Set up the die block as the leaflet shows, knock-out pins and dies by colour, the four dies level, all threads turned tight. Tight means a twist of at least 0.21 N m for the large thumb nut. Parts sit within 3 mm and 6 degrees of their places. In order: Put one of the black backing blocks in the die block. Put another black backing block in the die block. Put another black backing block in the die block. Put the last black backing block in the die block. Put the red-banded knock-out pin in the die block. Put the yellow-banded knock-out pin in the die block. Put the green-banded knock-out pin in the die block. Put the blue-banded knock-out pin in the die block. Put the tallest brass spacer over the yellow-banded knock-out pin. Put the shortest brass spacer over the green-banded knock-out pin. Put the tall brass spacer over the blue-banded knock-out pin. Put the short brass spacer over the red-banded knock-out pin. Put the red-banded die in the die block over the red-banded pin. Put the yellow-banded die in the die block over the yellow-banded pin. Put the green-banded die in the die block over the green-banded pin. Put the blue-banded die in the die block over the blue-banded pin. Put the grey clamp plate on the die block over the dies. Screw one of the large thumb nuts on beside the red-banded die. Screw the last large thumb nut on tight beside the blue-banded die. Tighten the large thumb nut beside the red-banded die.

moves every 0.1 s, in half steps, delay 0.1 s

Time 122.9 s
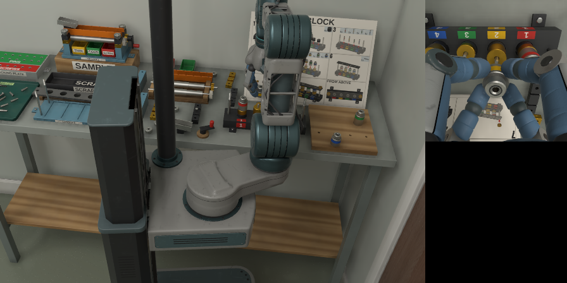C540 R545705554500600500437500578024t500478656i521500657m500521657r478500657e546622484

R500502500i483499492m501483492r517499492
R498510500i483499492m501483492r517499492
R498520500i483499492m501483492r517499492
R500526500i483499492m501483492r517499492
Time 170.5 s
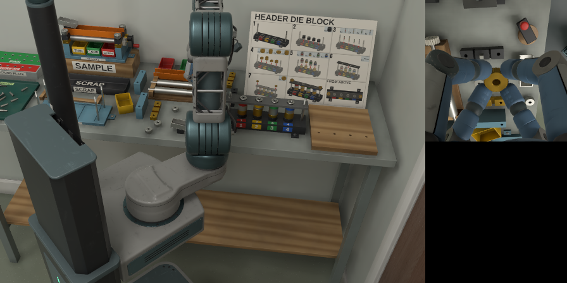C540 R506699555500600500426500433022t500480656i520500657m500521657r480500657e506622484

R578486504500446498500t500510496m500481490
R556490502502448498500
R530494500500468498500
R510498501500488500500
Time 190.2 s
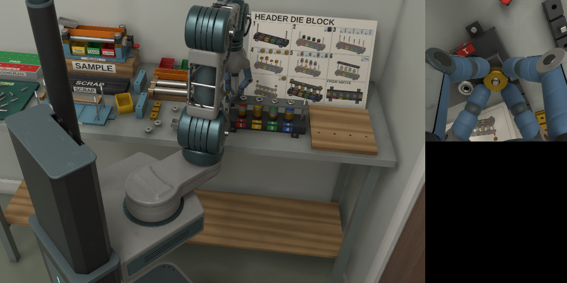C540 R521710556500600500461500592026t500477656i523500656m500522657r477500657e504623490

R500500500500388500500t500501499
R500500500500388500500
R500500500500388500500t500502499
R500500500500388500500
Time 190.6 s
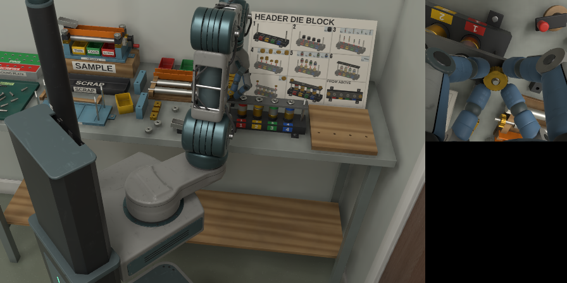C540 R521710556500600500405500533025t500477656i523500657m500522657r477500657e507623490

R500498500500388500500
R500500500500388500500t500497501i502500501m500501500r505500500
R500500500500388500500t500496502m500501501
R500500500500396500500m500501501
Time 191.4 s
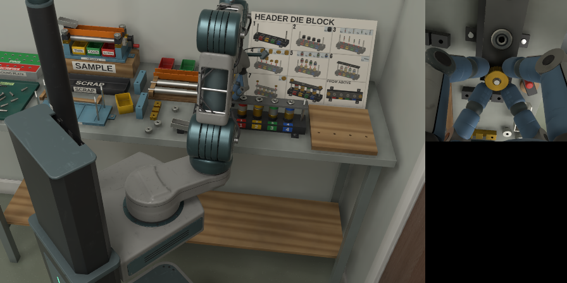C540 R521710556500600500430500428023t500478656i522500657m500521657r480500657e509624489

R502498500500508500500t500506497i485500493m500485492r515500492
R502498500500546500500t500507497i484500492m500484492r517500491
R502498500500588500500i483500491m500483491r518500490
R502498500500610500500
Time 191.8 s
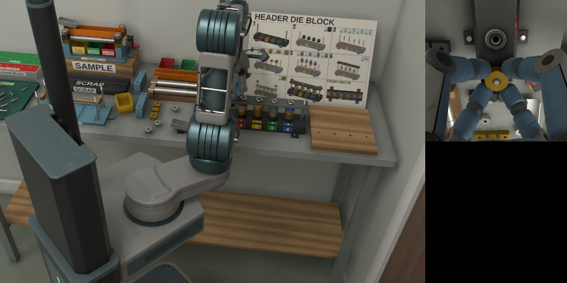C540 R521710557500600500411500455023t500479655i522500656m500520657r481500657e508623489

R500498500500612498500
R500498498500612498500
R500498498500612500500
R500498498500612500500
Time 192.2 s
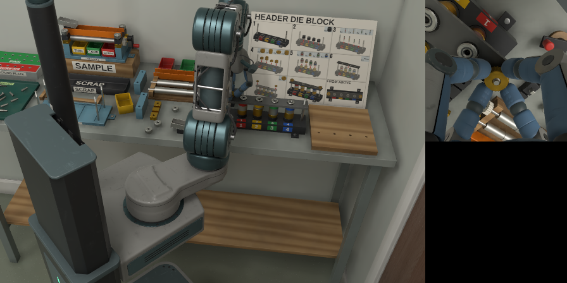C540 R522710557500600500407500537023t500479656i522500656m500520656r481500657e506623490

R500498498500612500500
R500498498500612500500
R498498498500612500500
R498498500500612500500
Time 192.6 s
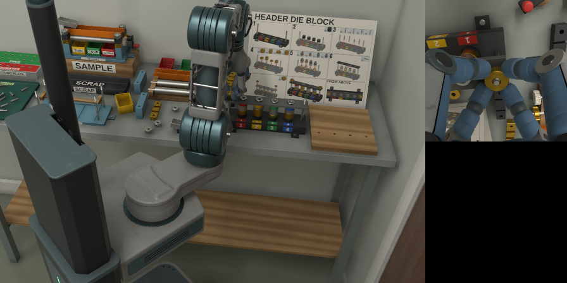C540 R522710557500600500465500594023t500479656i522500656m500520656r481500657e504623490

R498498500500612500500
R498498500500612500500
R498498500500612500500
R498498500500612500500
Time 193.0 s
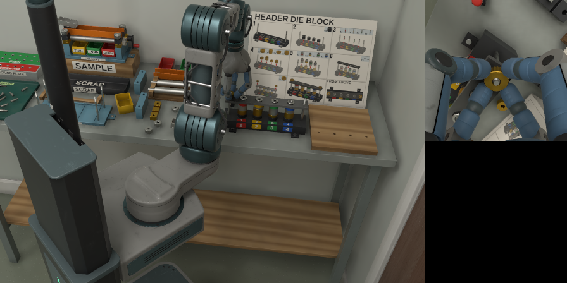C540 R522710556500600500547500588023t500479656i522500656m500520656r481500657e500622491

R498498502500612500500
R498498502500610500500
R498498502500610498500e486500503
R498498502500612498500
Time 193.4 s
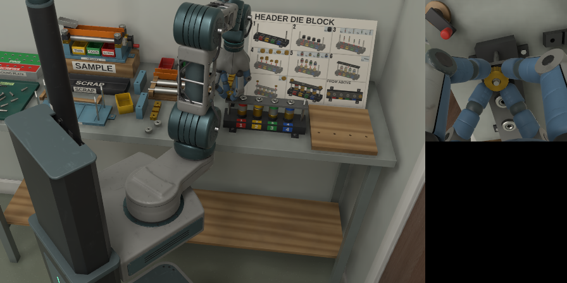C540 R522710556500600499597500525023t500479655i521500656m500520656r481500657e497622493

R498498502502612500500
R498498502502612500500
R500498502500612500500
R500498504500612498500
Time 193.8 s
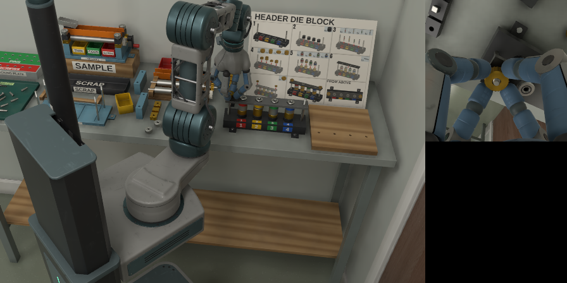C540 R522710556500600499583500444022t500479655i522500656m500520656r481500657e493622495

R500498504500612498500t500505497i487501494m500487493r514501492
R500498502502612498500t500502499i496500498m500495498r505500498
R500498502502604500500t500499500i501500500m500501500r499500500
R500498502500564500500t500498500i502500500m500501500r499500500
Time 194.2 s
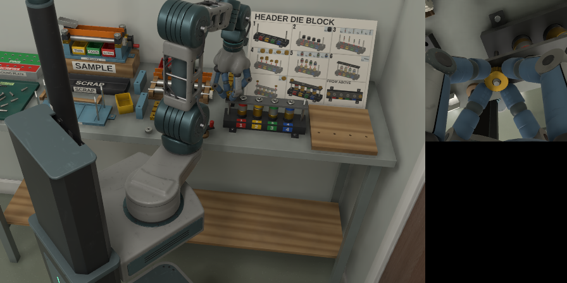C540 R521710556500600500516500401024t500478655i523500656m500522657r480500657e488622497

R502498502500522500500r499500500
hold
Rt500501500
R500498500
R500484500m500498499r501500499
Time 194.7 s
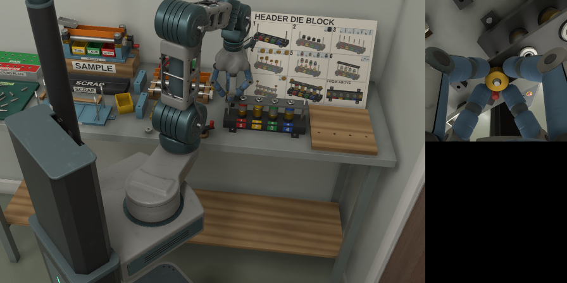C540 R521710557500600500506500400027t500477655i524500656m500523657r478500657e487622497

R502466500500494500500t500498500i502500500m500501499r498500499
R506452504500458500500
R513450509500418500500t500497501i503500500m500505500r494500500
R532474522498398500500t500496502i502500501
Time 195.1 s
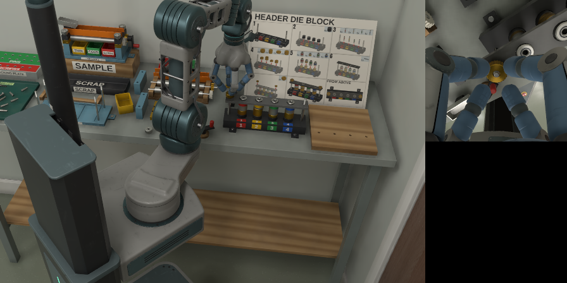C540 R522702557500600500528500404029t500476655i525500656m500524656r477500657e489622495

R552502534498396500500i502500501m500504501r496500501
R559522540500394500500t500497501i502500501
R557528538500394500500
R554530536500396500500r499500500
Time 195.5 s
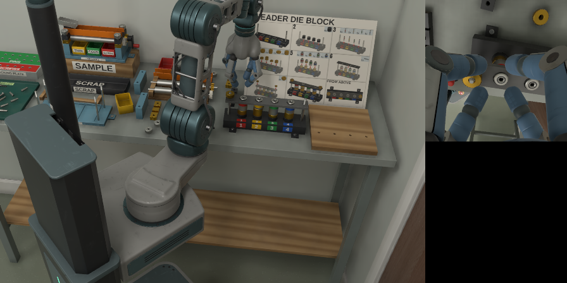C540 R533703564500600499587499451036t500472657i527500657m500528657r472500657e500624504

R554534536502396500500
R552542534502396500500
R546546529500396500500
R534548525500394500500
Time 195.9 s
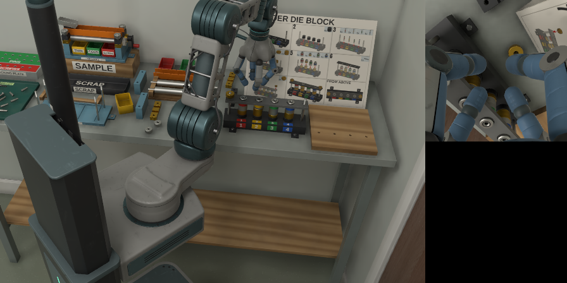C540 R544711572500600499596500527037t500472657i528500657m500528657r472500657e511629512

R525546518502402500500
R514538507502440500500
R506530502500478500500
R502516502
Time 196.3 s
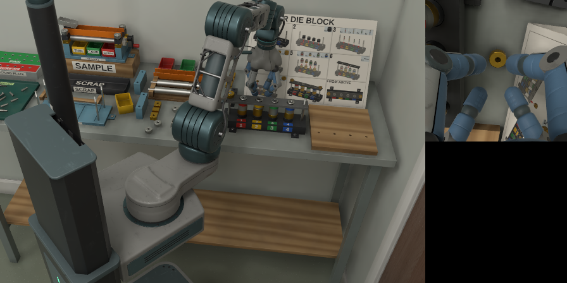C540 R549720575500600500567500574037t500472657i528500657m500528657r472500657e516632516

R500506500
hold
hold
R500516500502504500500
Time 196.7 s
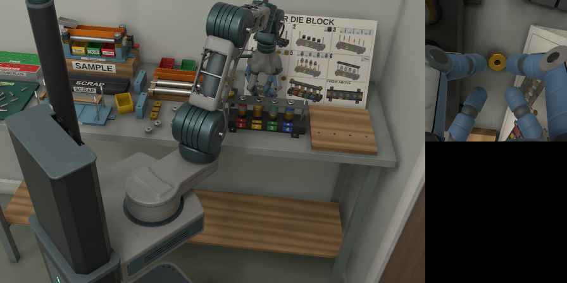C540 R549722575500600499566500575037t500472657i528500657m500528657r472500657e516632516

R500534502502506500500
R502544500
R500548500500504500500t500504500i495500500m500496500r505500500
R500542498
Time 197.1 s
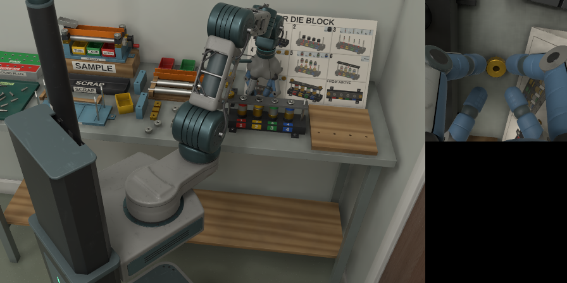C540 R549729576500600500569500573037t500472657i528500657m500528657r472500657e517634518

R500530500t500504500m500495500
R500514500t500504500i495500500m500495500r505500500
R500504500t500504500i495500500m500495500r505500500
Rt500504500i495500500m500495500
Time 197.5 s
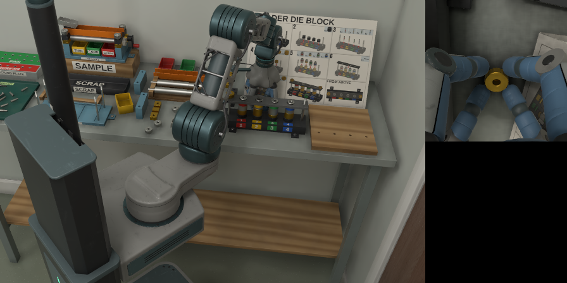C540 R549735576500600500569500572027t500477657i522500657m500523657r477500657e518635520

Rt500505500i500500499m500501500r499500500
Rt500504498i493500497m500493497r507500497
Rt500508496i485500493m500485493r515500493
R500498500t500511494i479500490m500478489r522500489
R500484500t500511494i481500490r520500489
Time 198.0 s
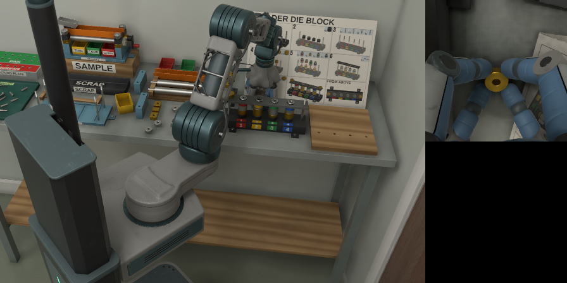C540 R549735576500600500569500572022t500480657i520500657m500521657r479500657e518635520

R500466500
R500450500
R500440500r519500490
R500434500
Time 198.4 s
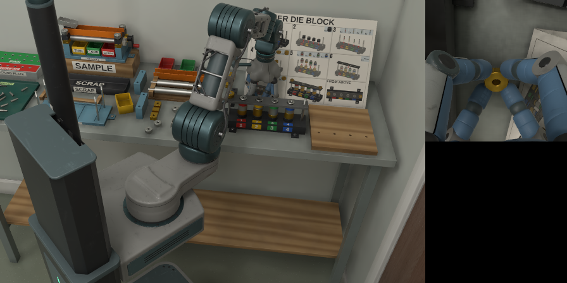C540 R549727576500600500569500572022t500480656i520500657m500521657r479500657e516633517

R502432498500492500500
R513434489500456500500
R524442480498416500500
R536452469498398500500
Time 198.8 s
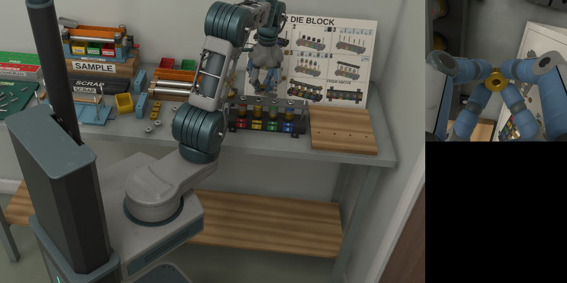C540 R550712574500600501551499586022t500480656i520500657m500521657r479500657e516631512

R543460463500394500500
R547468459500394500500
R549474457500394500500
R549476459498394500500
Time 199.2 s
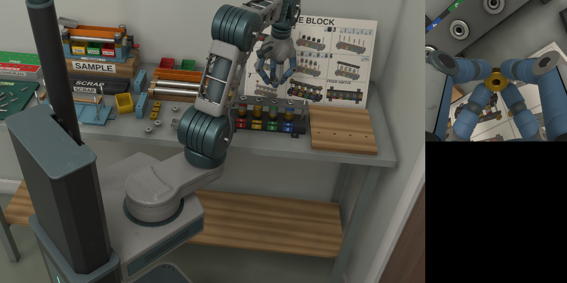C540 R560704566500600501475499597022t500480656i520500657m500521657r479500657e522630505

R551478458498394500500
R551480456500394500500
R551482456500394498500
R545484461500394498500
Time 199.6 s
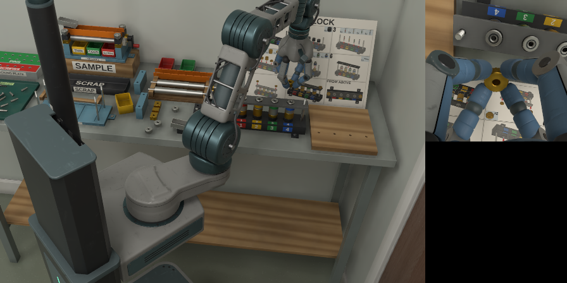C540 R571699557500600500414500550022t500480656i520500657m500521657r479500657e528631499

R538488469500394500500
R530490474500392500500
R522492480500400500500
R511496491500438498500
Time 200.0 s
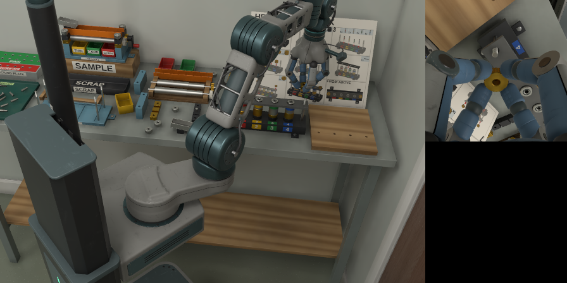C540 R579697550500600500404500474022t500480656i520500657m500521657r479500657e532632495

hold
hold
Rt500510495i481501490m500480489r519501490
R500498498500500500500
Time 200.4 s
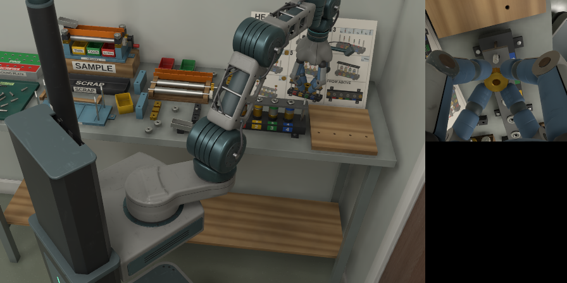C540 R580697550501600501410501457022t500480656i520500657m500521657r479500657e532632495

Ri481501490r519501490
R500506500500498500500i481501490r519501490
R502518500500494500500i481501490r519501490
R502526500500490500500i481501490r519501490
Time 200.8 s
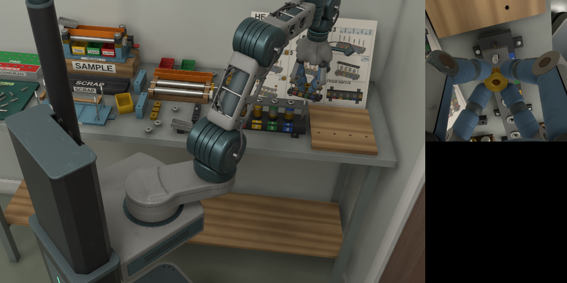C540 R580697550501600501410501456022t500480656i520500657m500521657r479500657e533632495

R502530500500492500500i481501490r519501490
R500532500500494500500i481501490r519501490
R500532502i481501490r519501490
R500530500i481502490r519502490
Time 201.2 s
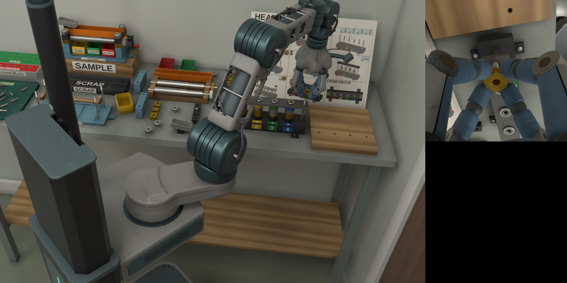C540 R580704550500600500413501451022t500480656i520500657m500521657r479500657e533633495

R500524498i481502490r519502490
R500516498i481502490r519502490
R500506500i481502490r519502491
Ri481502490r519502490
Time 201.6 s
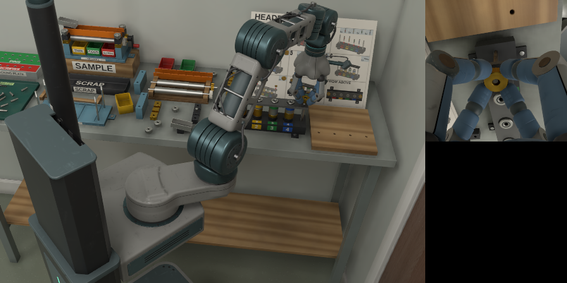C540 R580709550501600501413501451022t500480656i520500657m500521657r479500657e534633495

Ri481502490r519502490
Ri481502490r519502490
R500500498500524500500i481502490r519502490
R500500498500568500500i481502490r519502490
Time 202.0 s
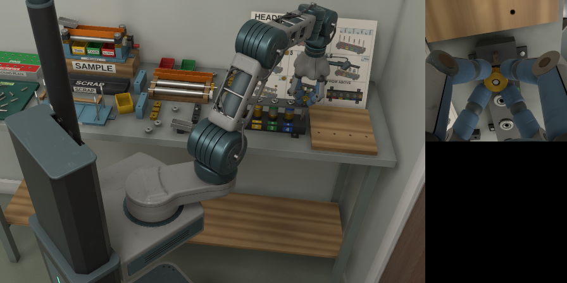C540 R580709550500600501410501457022t500480656i520500657m500520657r479500657e534633495

R500502500500598500500i481502490r519502490
R500504500500608500500i481502490r519502490
R500504500500608500500i481502490r519502490
R500502500498608500500i481502490r519502490
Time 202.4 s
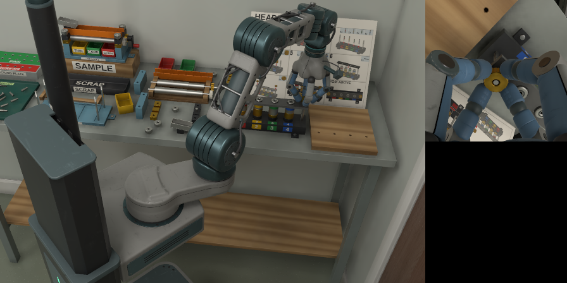C540 R580709550501600500405501531022t500480656i520500657m500520657r479500657e532632497

R500502500498610500500i481502490r519502490
R500502500500610500500t500510496i481502490r519502490
R500502498500608500500i481502490r519502490
R500502498500608500500i481502490r519502490
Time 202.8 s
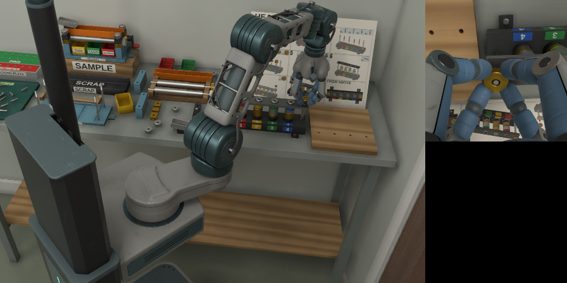C540 R580709550500600500458500591022t500480657i520500657m500521657r479500657e531632499

R500502500500608500500i481502490r519502490
R500502500500608500500i481502490r519502490
R502502498498608500500i481502490r519502490
R502500498498610500500i481502490r519502490
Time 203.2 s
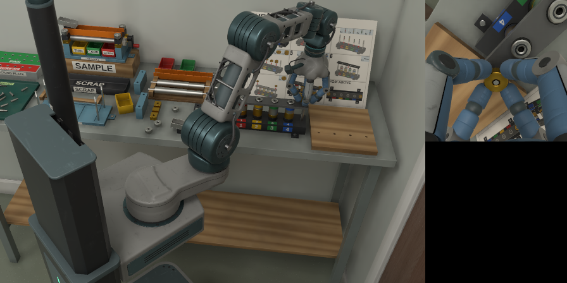C540 R580709550500600499536501593022t500480657i520500657m500521657r479500657e529631501

R502502498500610500500i481502490r519502490
R500502498500608500500i481502490r519502490
R500502498500608500500i481502490r519502490
R500502498500610500500i481502490r519502490
